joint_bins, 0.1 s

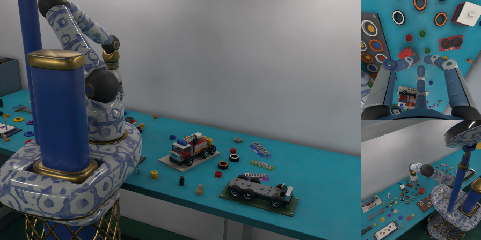R joints -74 45 -65 118 52 53 14, 425 160 149, 0 0 -100, 82 -57 0, 17, tips 0 -17 146, 14 8 146, -14 9 146. Torso joints 587. Base. Camera -1038 -637 757, 88 29 -39, 33 -94 2

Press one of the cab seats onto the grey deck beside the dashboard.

117 128 131 124 126 127 136 32 128 128 128 128 128 128 128 128 128 128 128 128 128
